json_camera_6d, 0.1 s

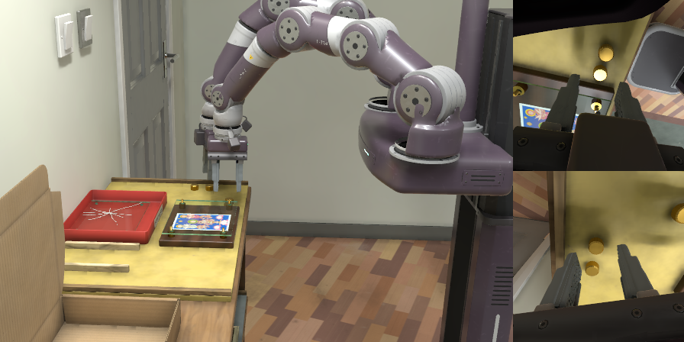R -122 2 1709, -8 94 33, 30 33 -89, 45. L -72 36 1588, -2 95 32, 100 1 3, 45. Base. Camera 613, 1 -95 -32
{"right": {"position": [-0.122, 0.002, 1.709], "rotation": [0.952, -0.027, 0.304, 0.295, 0.335, -0.895], "gripper": 0.045}, "left": {"position": [-0.072, 0.036, 1.588], "rotation": [-0.025, -0.318, 0.948, 0.999, 0.010, 0.030], "gripper": 0.045}, "base": [0.000, 0.000, 0.000]}

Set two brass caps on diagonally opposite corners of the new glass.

{"right": {"position": [-0.126, 0.003, 1.712], "rotation": [0.947, -0.096, 0.307, 0.322, 0.303, -0.897], "gripper": 0.045}, "left": {"position": [-0.072, 0.044, 1.591], "rotation": [0.036, -0.316, 0.948, 0.999, 0.021, -0.031], "gripper": 0.045}, "base": [0.000, 0.000, 0.000]}
